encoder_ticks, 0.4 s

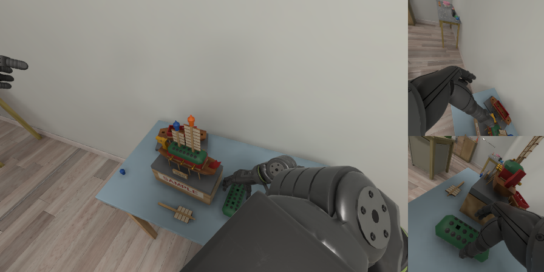R joints -53 25 33 132 70 -61 -31, 229 -320 75, -7 19 -98, 93 38 0, 76, tips 13 -5 104, 20 83 105, 6 84 105, -9 34 55, -18 33 50. L joints 115 38 -82 105 -93 67 -58, 520 4 541, 10 -81 -58, -88 -35 33, 81, tips 13 10 103, 18 -89 104, 3 -90 105, -11 -90 102, -24 -88 86. Torso joints 798. Base. Head -42 47. Camera 111 -54 668, 51 -45 -73, -67 -75 0
1445,2335,2428,3546,2840,1355,1690,76,13,-5,104,20,83,105,6,84,105,-9,34,55,-18,33,50,3361,2477,1112,3246,990,2812,1392,81,13,10,103,18,-89,104,3,-90,105,-11,-90,102,-24,-88,86,798,0,0,2048,1572,2585

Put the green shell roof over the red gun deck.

1450,2331,2413,3528,2835,1366,1676,76,13,-4,104,20,83,105,5,84,105,-9,34,55,-18,33,50,3361,2477,1113,3246,990,2812,1393,81,13,10,103,18,-89,104,3,-90,105,-11,-90,102,-24,-88,86,798,0,0,2048,1572,2585
